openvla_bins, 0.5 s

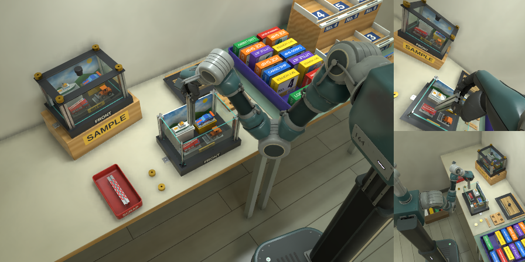R -20 -108 1131, -1 62 78, -53 -67 52, 15, tips 15 31 124, 24 61 125, 6 61 125, -11 43 56, -22 42 51. Base. Camera 1130, 0 -63 -78

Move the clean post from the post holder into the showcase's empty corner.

106 169 105 129 129 128 1 128 128 128 128 128 128 128 128 128 128 128 128 128 128 128 128 128 128
